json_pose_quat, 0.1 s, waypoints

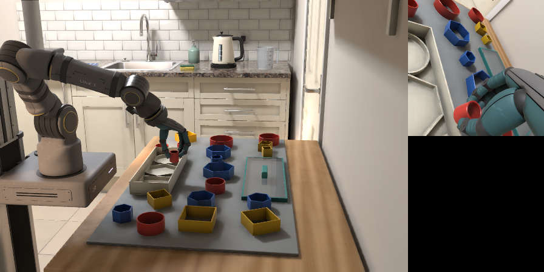R 434 -91 87, 0 0 -100, 83 56 0, 20, tips 13 22 104, 18 55 105, 3 54 105. Base. Camera 662 -1255 487, -12 95 -28, 99 12 -1
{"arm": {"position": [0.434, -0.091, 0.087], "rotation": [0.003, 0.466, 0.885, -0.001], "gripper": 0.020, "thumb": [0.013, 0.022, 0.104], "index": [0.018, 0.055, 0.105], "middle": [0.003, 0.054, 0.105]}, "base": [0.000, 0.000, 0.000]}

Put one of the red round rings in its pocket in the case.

{"arm": {"position": [0.416, -0.041, 0.086], "rotation": [-0.004, 0.392, 0.920, 0.001], "gripper": 0.005, "thumb": [0.014, 0.031, 0.102], "index": [0.017, 0.048, 0.103], "middle": [0.003, 0.052, 0.104]}, "base": [0.000, 0.001, -0.001]}
